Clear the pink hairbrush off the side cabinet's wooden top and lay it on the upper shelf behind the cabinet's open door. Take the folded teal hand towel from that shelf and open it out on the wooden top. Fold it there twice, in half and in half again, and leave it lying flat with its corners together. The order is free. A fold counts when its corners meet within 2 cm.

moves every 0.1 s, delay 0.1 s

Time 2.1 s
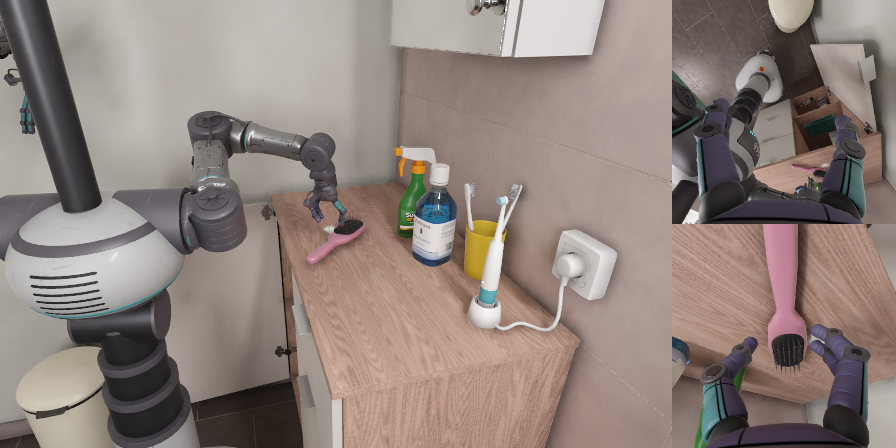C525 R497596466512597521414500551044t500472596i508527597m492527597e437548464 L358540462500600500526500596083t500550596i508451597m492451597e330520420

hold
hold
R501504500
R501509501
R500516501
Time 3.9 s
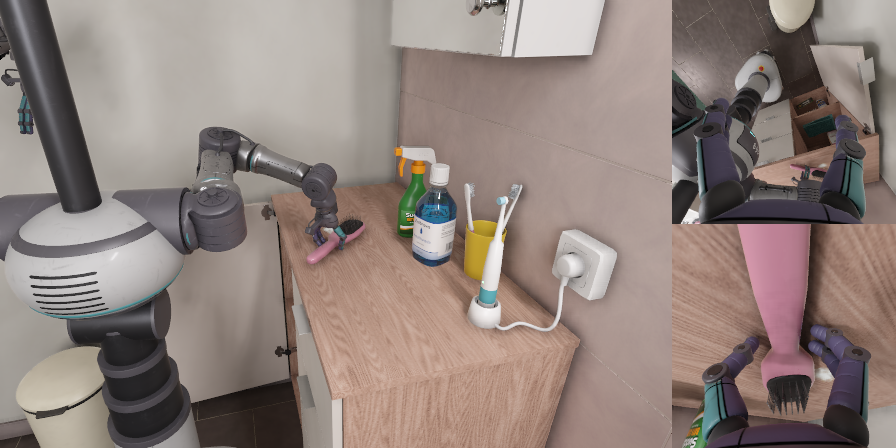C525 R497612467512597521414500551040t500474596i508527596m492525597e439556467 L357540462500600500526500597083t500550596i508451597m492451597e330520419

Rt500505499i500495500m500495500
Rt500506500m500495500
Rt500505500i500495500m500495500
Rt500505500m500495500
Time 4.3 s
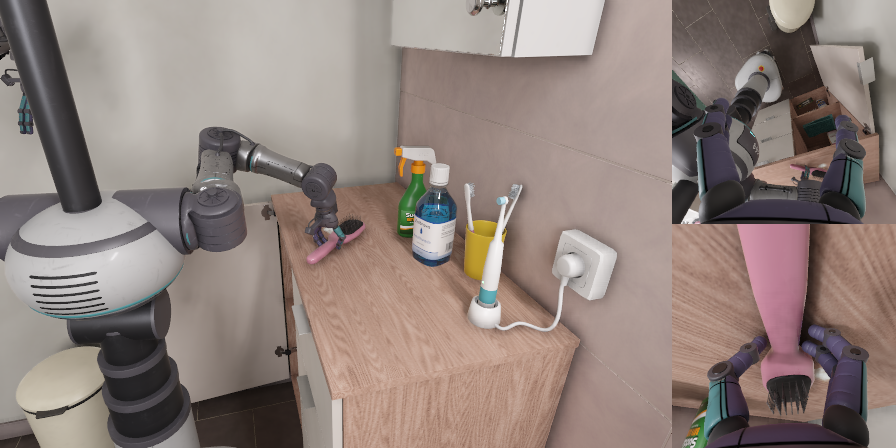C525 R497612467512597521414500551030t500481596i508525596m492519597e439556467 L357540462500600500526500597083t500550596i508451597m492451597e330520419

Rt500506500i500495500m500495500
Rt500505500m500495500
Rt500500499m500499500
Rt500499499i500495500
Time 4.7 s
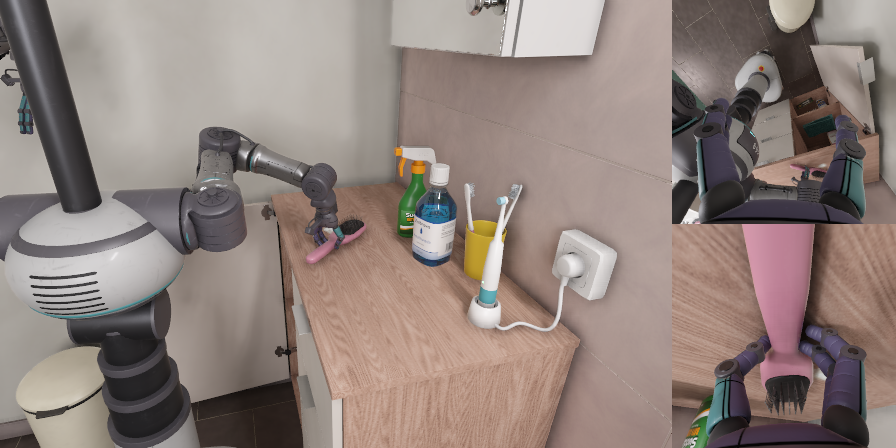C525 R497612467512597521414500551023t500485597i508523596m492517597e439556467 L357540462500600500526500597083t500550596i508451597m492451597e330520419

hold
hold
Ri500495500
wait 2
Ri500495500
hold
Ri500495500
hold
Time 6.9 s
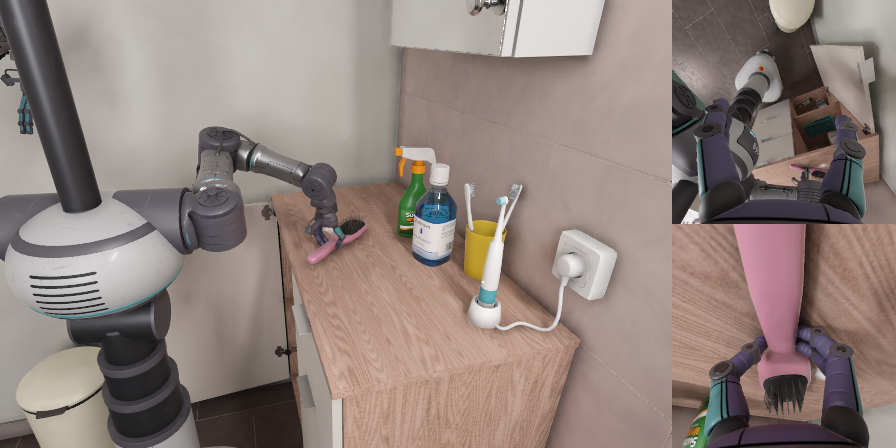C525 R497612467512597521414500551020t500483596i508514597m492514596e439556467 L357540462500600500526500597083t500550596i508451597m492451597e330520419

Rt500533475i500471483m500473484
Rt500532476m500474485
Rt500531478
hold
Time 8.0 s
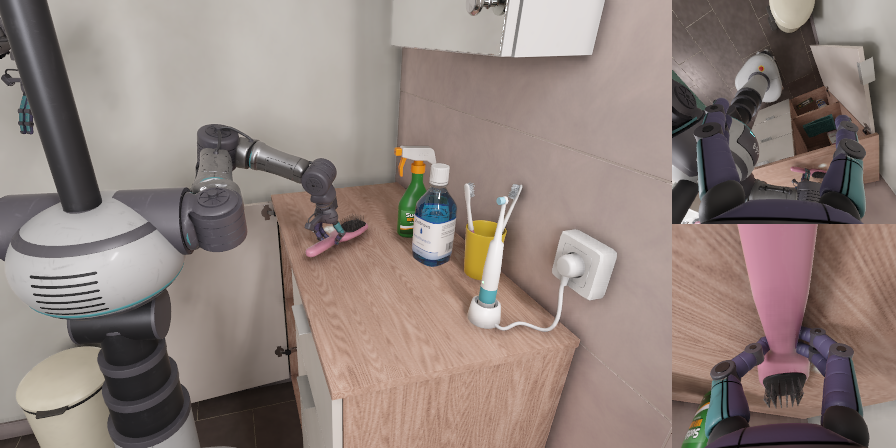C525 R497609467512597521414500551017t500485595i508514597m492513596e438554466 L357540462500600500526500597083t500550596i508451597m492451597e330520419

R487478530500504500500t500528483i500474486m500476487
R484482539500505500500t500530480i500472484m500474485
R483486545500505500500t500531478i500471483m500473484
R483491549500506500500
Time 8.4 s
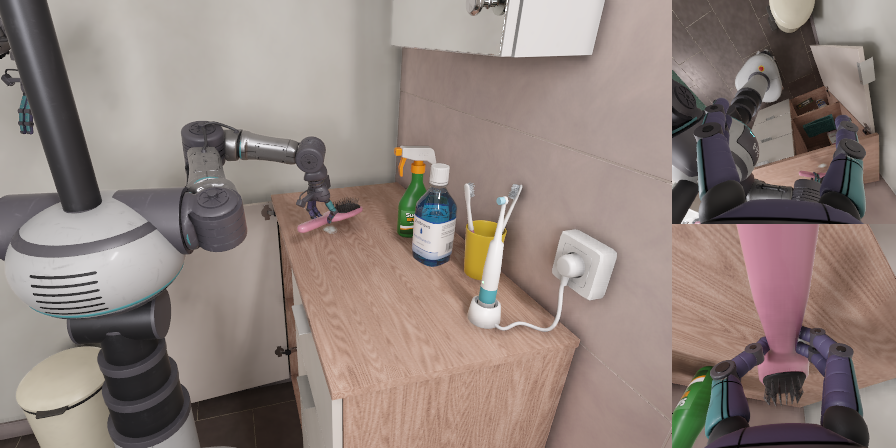C525 R492600479513597520417500556017t500485595i508514597m492513596e431553464 L357540462500600500526500597083t500550596i508451597m492451597e330520419

R483496550500506500500
R485502550501506500500
R488506550501506500500
R490512549501506500500
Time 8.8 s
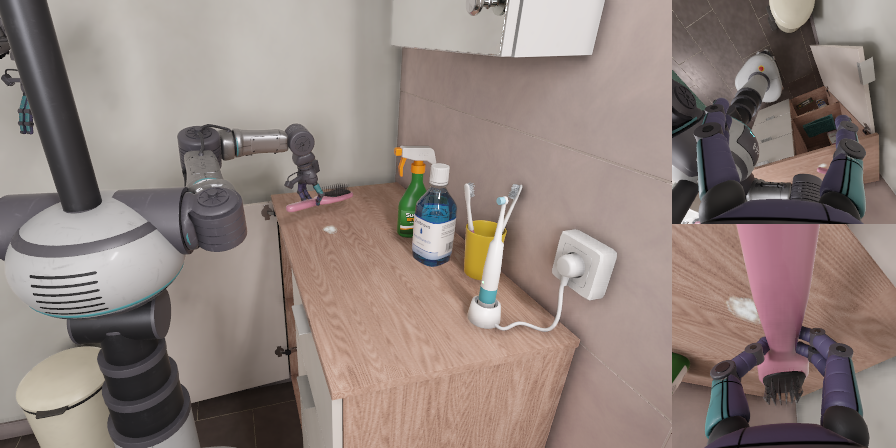C525 R485598500515597518422500562017t500485595i508514597m492513596e430556465 L357540462500600500526500597083t500550596i508451597m492451597e330520419

R492517546500505500500
R494520537500504500500
R496520528501503500500
R497518517
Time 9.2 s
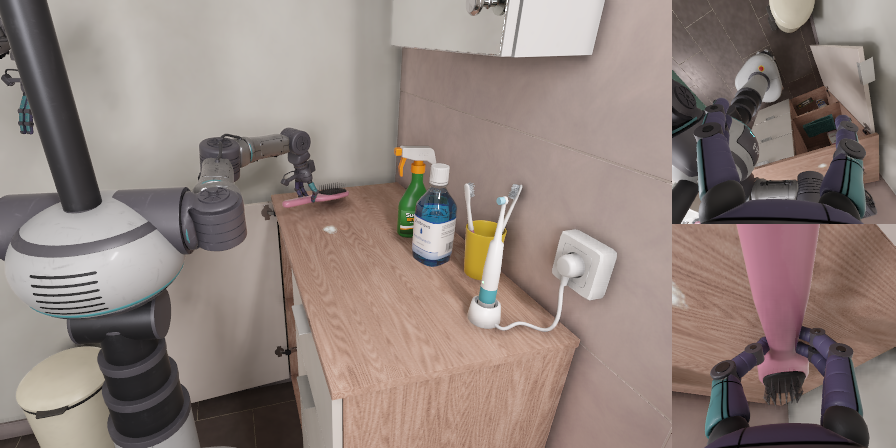C525 R482605519516597517427501568017t500485595i508514597m492513596e440562468 L357540462500600500526500597083t500550596i508451597m492451597e330520419

R498515508
R499510502
R500506500
hold
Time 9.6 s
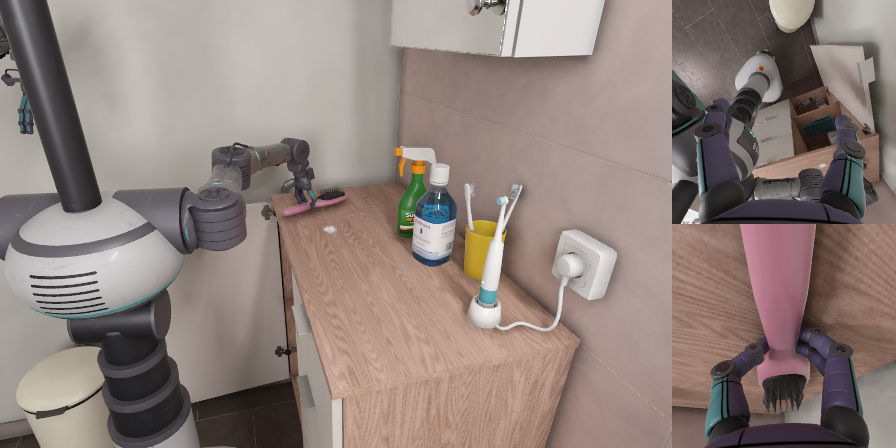C525 R481612524517597517428500569017t500485595i508514597m492513596e444567469 L357540462500600500526500597083t500550596i508451597m492451597e330520419

R500500500
R500500500
hold
Rt500525486i500477489m500479489
Rt500509497i500491498m500492498
Rt500499500i500500501m500500501
Ri500501500m500501500
hold
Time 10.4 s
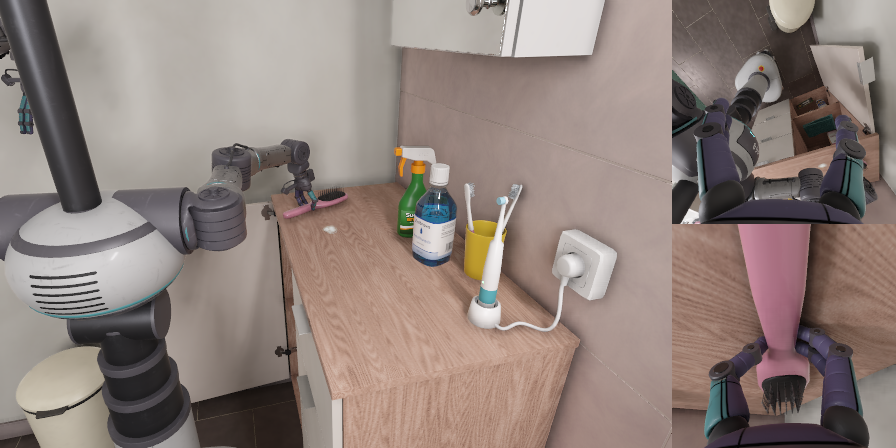C525 R481612524517597518428500569020t500482595i508514597m492513597e444567469 L357540462500600500526500597083t500550596i508451597m492451597e330520419

Rt500501500i500502500m500501500
Rt500499500i500504500m500503500
Rt500494500i500510500m500510500
Rt500488500i500515500m500512500
Ri500517499m500511500
Rt500495501i500515499
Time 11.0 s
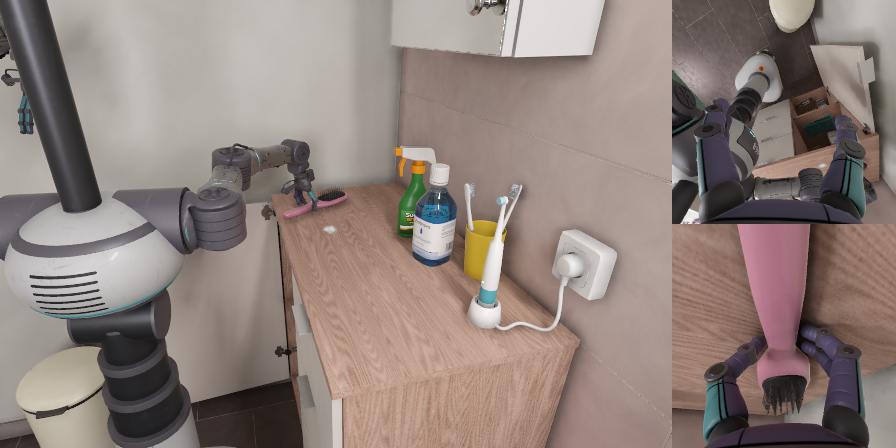C525 R481612524517597518428500569034t500476595i508521597m492522597e444567469 L357540462500600500526500597083t500550596i508451597m492451597e330520419

Ri500509499
R500499500i500499500
R500494500i500495501
R499488499t500497500i500497501m500503500
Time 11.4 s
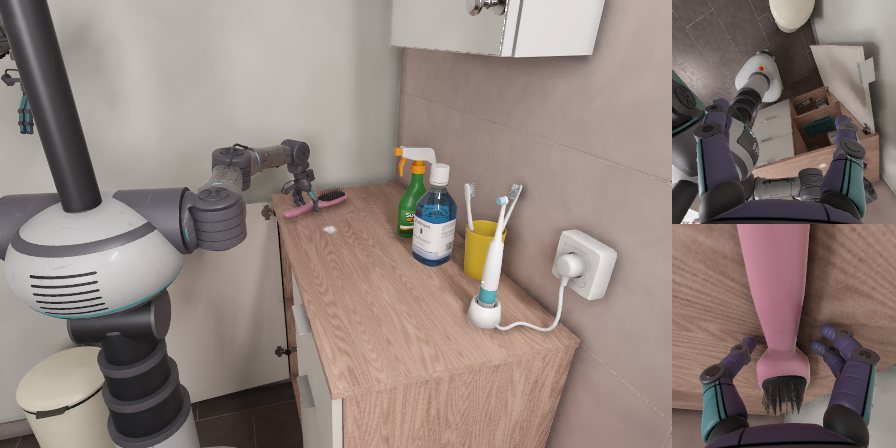C525 R481612524517597518428500569049t500471596i508534596m492528597e444567469 L357540462500600500526500597083t500550596i508451597m492451597e330520419

R494482498498499501500i500500501m500504500
R488479496497496502500i500501500
R478481494495492503500
R469486491493490504500
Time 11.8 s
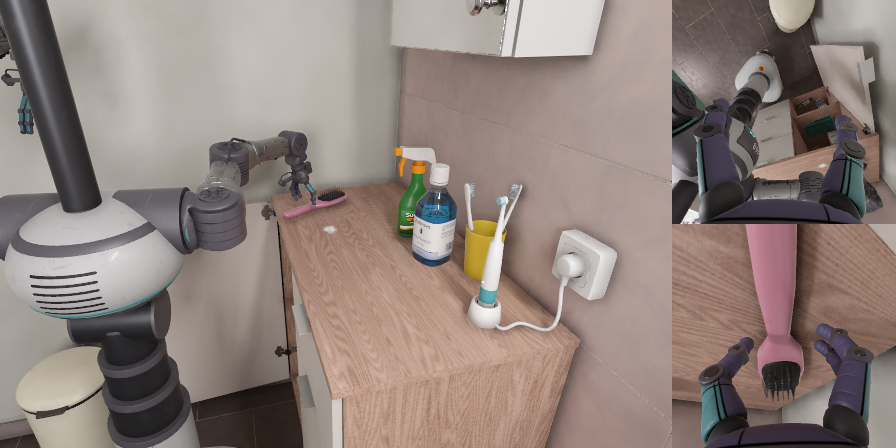C525 R478606523515598516426500567051t500468596i508532597m492531597e442563469 L357540462500600500526500597083t500550596i508451597m492451597e330520419

R463493488491488506500
R460497487490486507500
R459502487490486507500
R460507488490486507500
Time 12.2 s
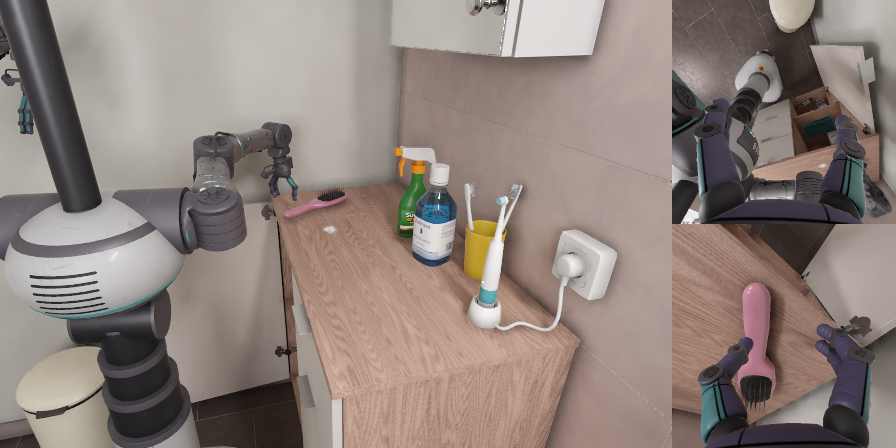C525 R463602518505600505415501553052t500468596i508532597m492532597e435560467 L357540462500600500526500597083t500550596i508451597m492451597e330520419

R462515488490486507500
R464522489490486507500
R466528490490486507500
R468531490490486507500e497511499
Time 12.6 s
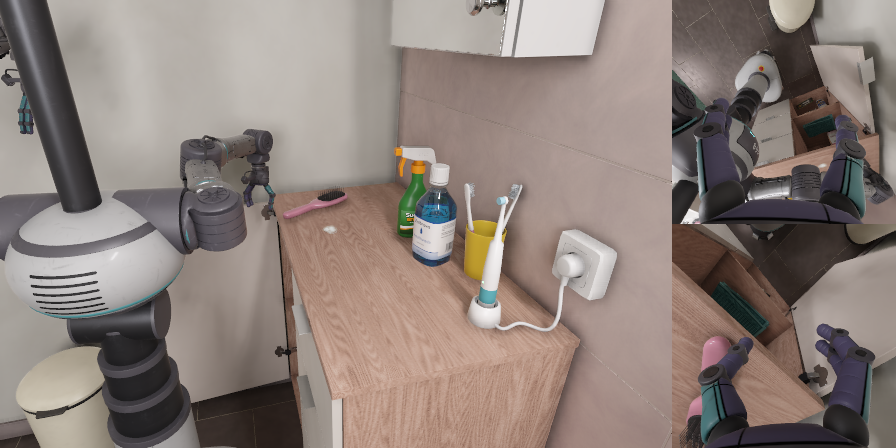C525 R447608513495599491406499534052t500468596i508532597m492532597e428562465 L357540462500600500526500597083t500550596i508451597m492451597e330520419

R470529490491487506500 Le501500500
R474525491493489505500
R481519494495492504500
R488511496497495503500
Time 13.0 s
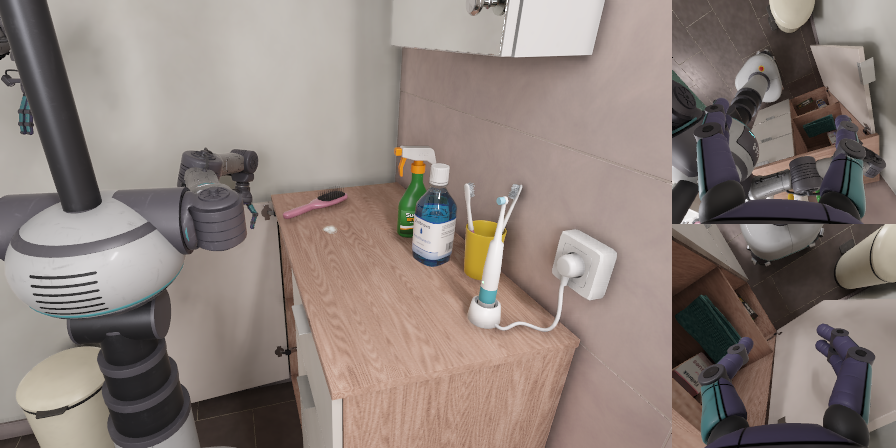C525 R434620509490597476402494517052t500468596i508532597m492532597e427569465 L357540462500600500526500597083t500550596i508451597m492451597e330520419

R495505498
R498501499499499500500
R500500500
hold
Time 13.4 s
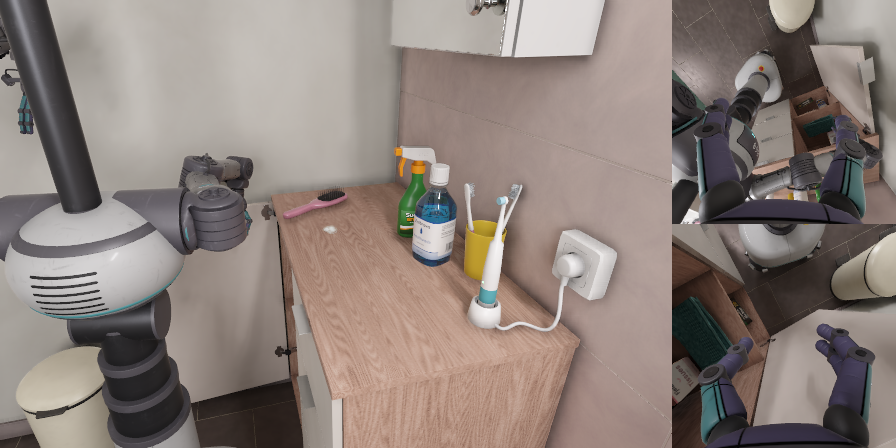C525 R431623508489596473401492512052t500468596i508532597m492532597e428571465 L357540462500600500526500597083t500550596i508451597m492451597e330520419

hold
hold
R500502500 L500502500
R500507500e501505500 L500508500e500508501
R500513500e500512500 L500514500e500515501
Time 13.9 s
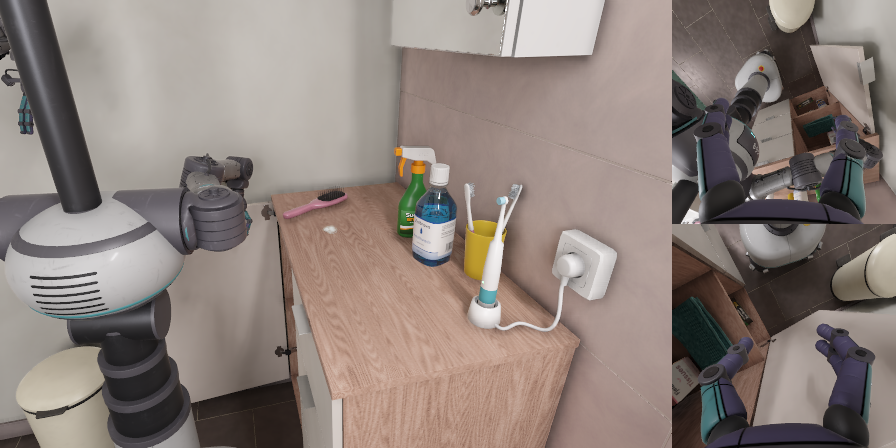C525 R431624508489596473401492512052t500468596i508532597m492532597e428572465 L357540462500600500526500597083t500550596i508451597m492451597e330521419

R500518500e500518500 L500518500e501520501
R500523500e500522500 L500522500e500521500
R501527500e501525500 L500527499e498523500
R500525500e501524500 L500525499e498523500
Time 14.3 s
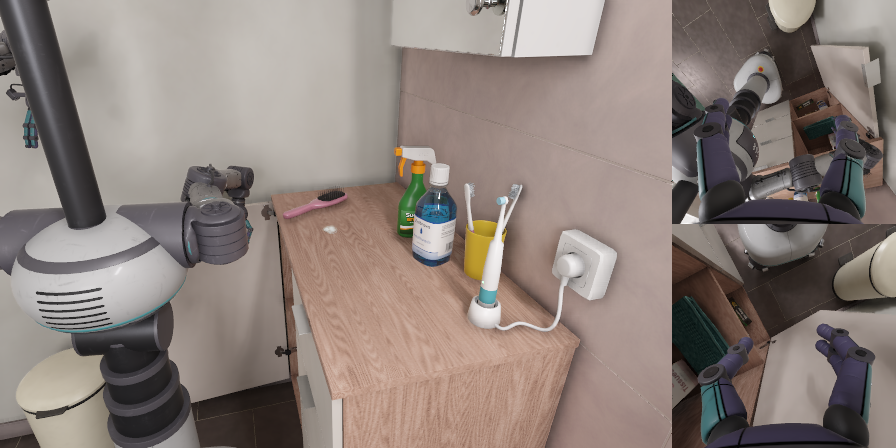C525 R431631508489596473401492512052t500468596i508532597m492532597e428578465 L357548462500600500526500597083t500550596i508451597m492451597e330528419

R500523500e500523500 L500523500e499522500
R500520500e500521500 L500520500e501521500
R500521500e500521500 L500521500e500521500
R500520500e500520500 L500521499e500521500
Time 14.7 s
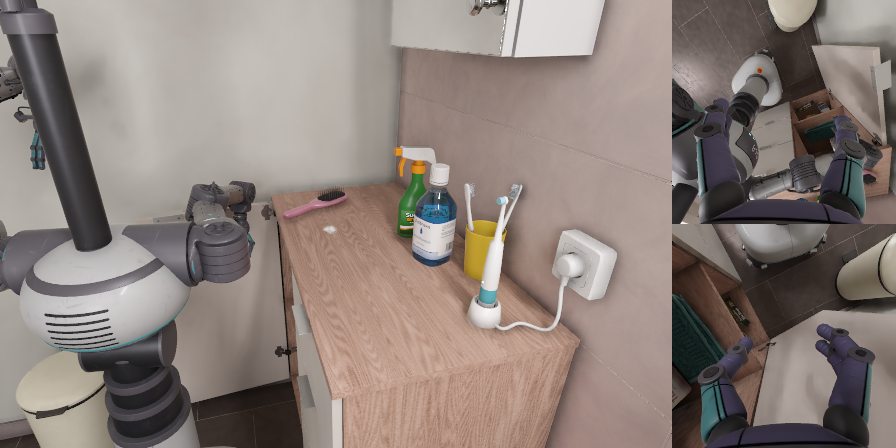C525 R431643508489596473401492512052t500468596i508532597m492532597e429590466 L357559462500600500526500597083t500550596i508451597m492451597e329540419

R500521500e500521500 L500521499e500521500
R500521500e500522500 L500521500e500521500
R500520500e499521500 L500520500e501521501
R500520499e499520500 L500520500e501521501
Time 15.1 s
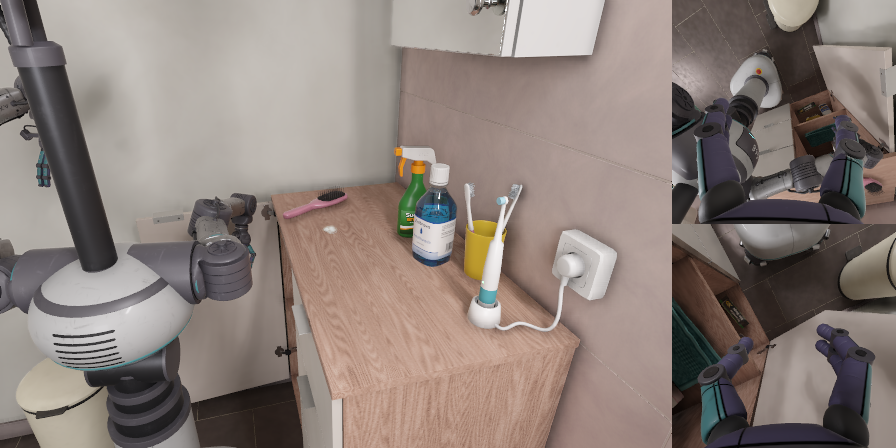C525 R431651508489596473401492512052t500468596i508532597m492532597e429597466 L357567462500600500526500597083t500550596i508451597m492451597e329546419

R500520499e499520500 L500520499e501521500
R500521500e500522500 L500521500e500521500
R500522500e500522500 L500522500e500521501
R500521500e500521500 L501521500e500521501
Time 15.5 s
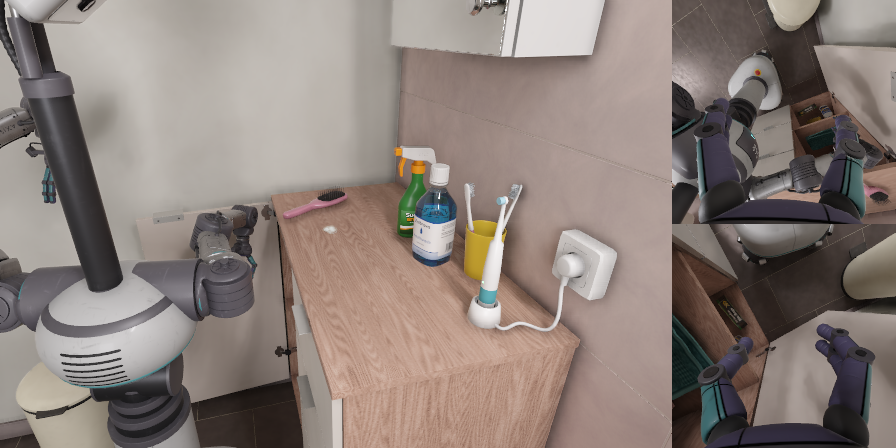C525 R431660508489596473401492512052t500468596i508532597m492532597e428606465 L357576462500600500526500597083t500550596i508451597m492451597e329555419

R500520500e500520500 L500520499e500521500
R500520500e500521500 L500520499e501521500
R500518500e499520500 L500518500e502521500
R500513500e499516499 L500513500e503518501
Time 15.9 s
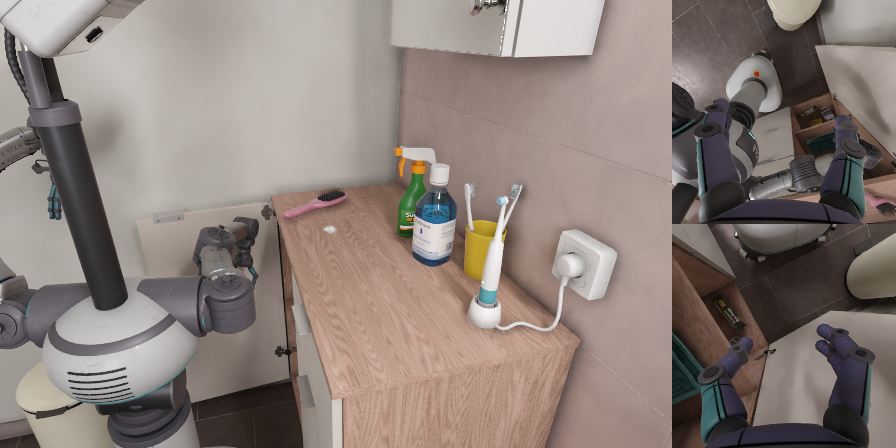C525 R431669508489596473401492512052t500468596i508532597m492532597e429615466 L357585462500600500526500597083t500550596i508451597m492451597e329565419

R500507500e499510500 L500508500e502511501
R500503500
hold
hold
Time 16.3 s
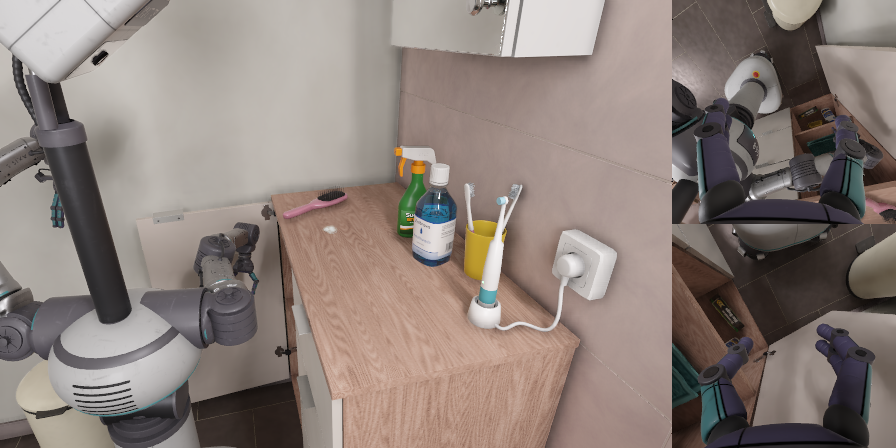C525 R431672508489596473401492512052t500468596i508532597m492532597e428620465 L357589462500600500526500597083t500550596i508451597m492451597e330570419

hold
hold
R503502500501500501500
R509509501502499504500
R519518503505497507500e508511503
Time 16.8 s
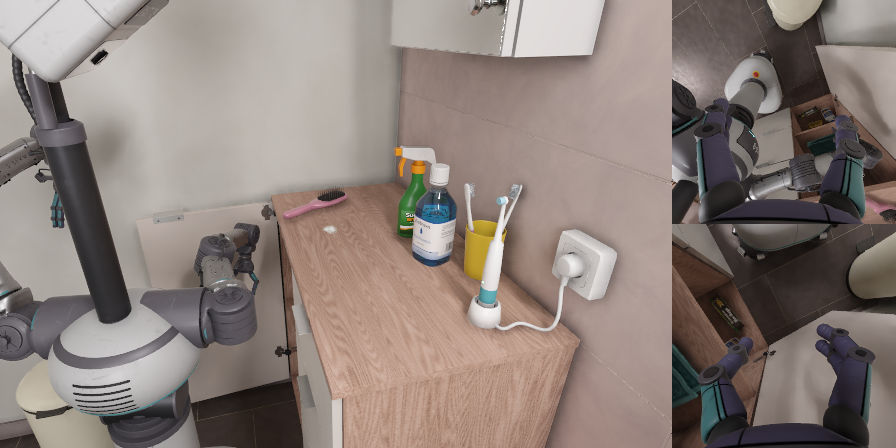C525 R431673508488596473401491512052t500468596i508532597m492532597e428620465 L357589462500600500526500597083t500550596i508451597m492451597e330570419

R531527505509495508500e512517504
R543533506514493507500e514520502
R555536505519492505500e517524502
R566534502522491499500e518526501
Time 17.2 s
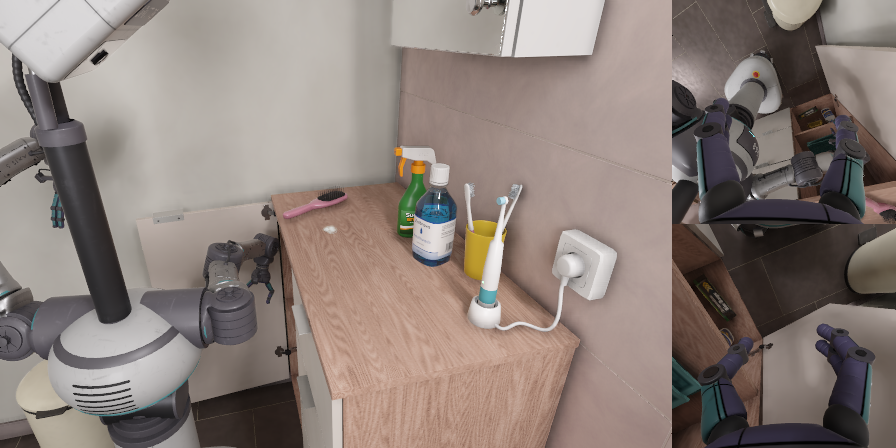C525 R443683510480597484402480503052t500468596i508532597m492532597e433626467 L357589462500600500526500597083t500550596i508451597m492451597e330570419

R573528499523490492500e519527499
R573519496521490487500e518525497
R567511494518490484500e516521496
R555505493513491484500e513517496
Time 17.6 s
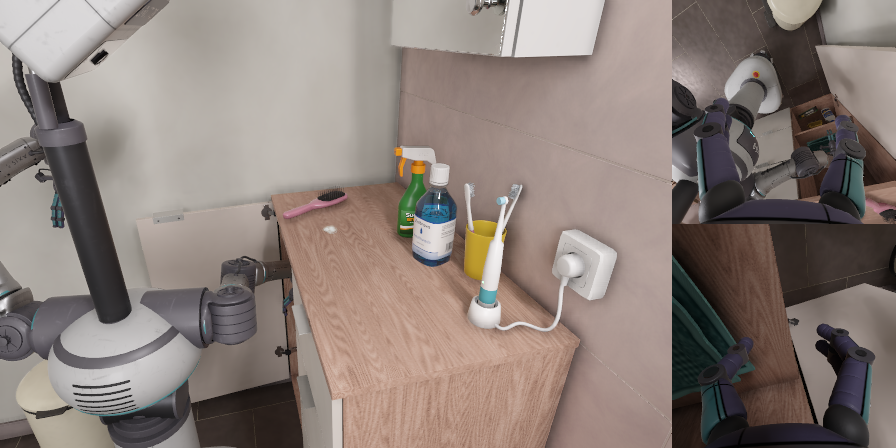C525 R473695510488598513402490485052t500468596i508532597m492532597e441637466 L357589462500600500526500597083t500550596i508451597m492451597e330570419

R537501494508494487500e508511497
R518500497504497493500
R505500499
hold
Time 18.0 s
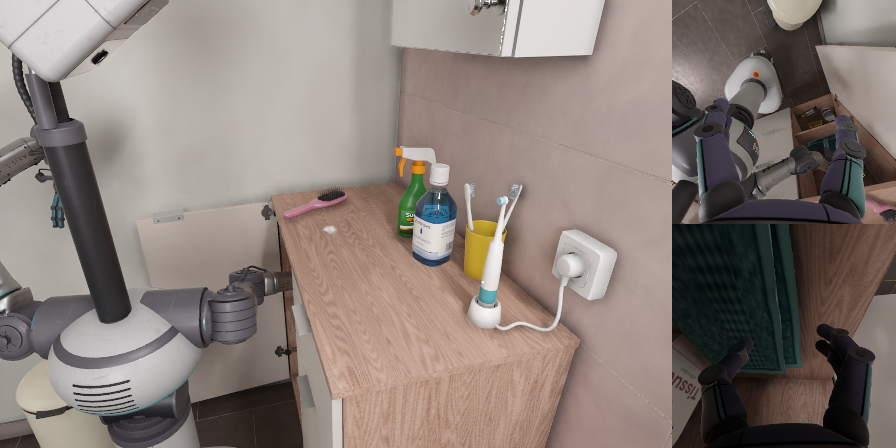C525 R490697508504596526404511476052t500468596i508532597m492532597e445642465 L357589462500600500526500597083t500550596i508451597m492451597e330569419

hold
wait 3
R499499500
hold
hold
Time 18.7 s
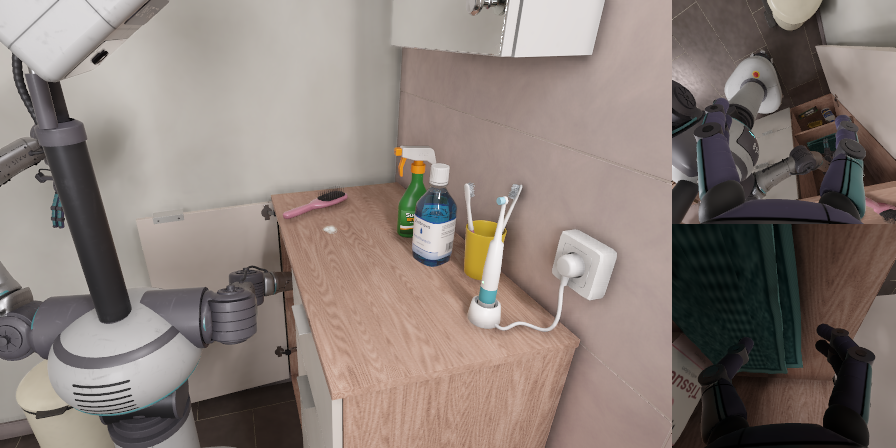C525 R490696508504596526404511476052t500468596i508532597m492532597e445642465 L357589462500600500526500597083t500550596i508451597m492451597e330570419

R500500500
R500501500
R503504500
R505509501
R506513502
R506516502500500501500
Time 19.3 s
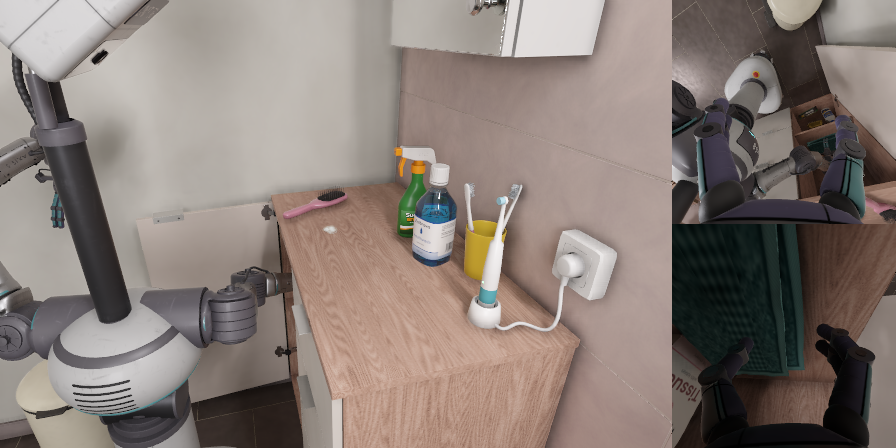C525 R491699509504596526404511476052t500468596i508532597m492532597e448643465 L357589462500600500526500597083t500550596i508451597m492451597e330570419

R504515501
R502512500t500502500i500498500m500498500
R501508500t500505500i500495500m500495500
Ri500495500
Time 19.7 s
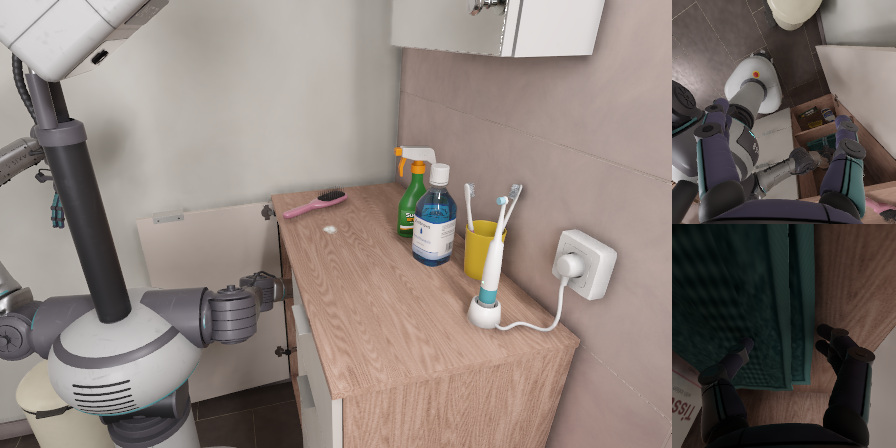C525 R493704509503597526404510476052t500468596i508531597m492531597e451645464 L357589462500600500526500597083t500550596i508451597m492451597e330570419

R501501500i500495500m500495500
R502500500i500495500m500495500
Rt500503500i500495500m500495500
R501499500t500504500i500495500m500495500
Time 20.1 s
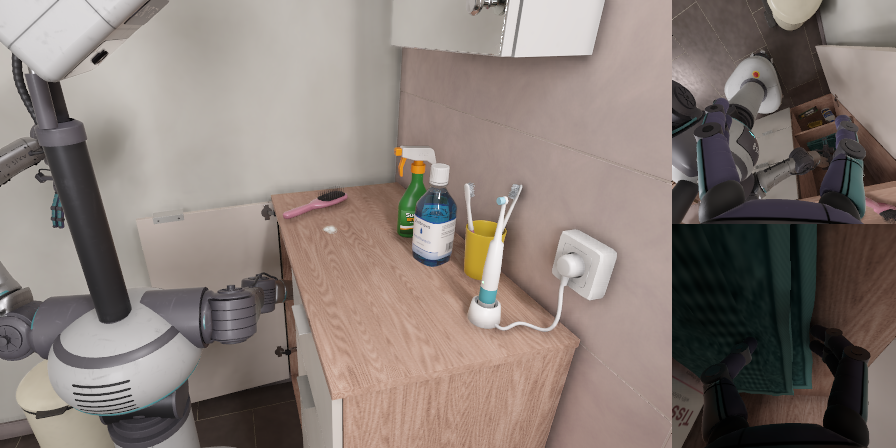C525 R493705509504596526404510476043t500472596i508526597m492526597e452646464 L357589462500600500526500597083t500550596i508451597m492451597e330570419

R501500501t500505500i500495500m500495500
R502500501i500495500m500495500
Rt500505500i500495500m500495500
R501500500t500505500i500495500m500495500
